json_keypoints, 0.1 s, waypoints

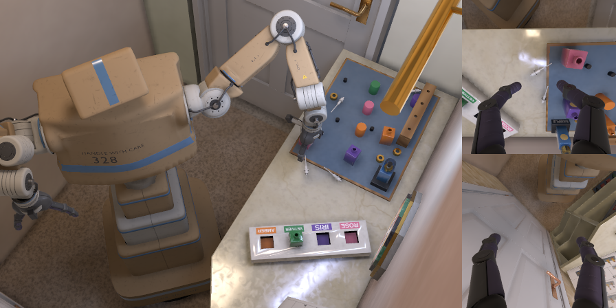R 282 -226 1210, 0 0 -100, 0 100 0, 126, tips 0 -74 146, 0 74 147. L 125 564 968, 1 0 -100, -73 68 -1, 60, tips 0 39 146, 0 -38 147. Base. Camera 928 148 2571, -46 9 -88, 24 97 -2
{"right": {"points": [282.0, -225.4, 1329.9, 281.8, -298.6, 1210.0, 281.7, -152.5, 1209.8], "thumb": [0.0, -74.4, 146.1], "index": [0.0, 73.7, 146.7]}, "left": {"points": [124.4, 564.1, 1088.4, 96.1, 591.1, 968.1, 154.8, 536.7, 968.7], "thumb": [0.0, 38.5, 146.1], "index": [0.0, -38.1, 146.8]}, "base": [0.0, 0.0, 0.000]}

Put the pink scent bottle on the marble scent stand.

{"right": {"points": [281.6, -225.4, 1330.1, 281.7, -298.5, 1210.2, 281.5, -152.4, 1210.1], "index": [0.0, 73.6, 146.8]}, "left": {"points": [93.3, 577.5, 1086.1, 65.7, 606.8, 966.0, 121.0, 548.2, 966.1], "thumb": [0.0, 38.0, 146.1], "index": [0.0, -39.1, 146.8]}, "base": [0.0, -0.2, 0.000]}
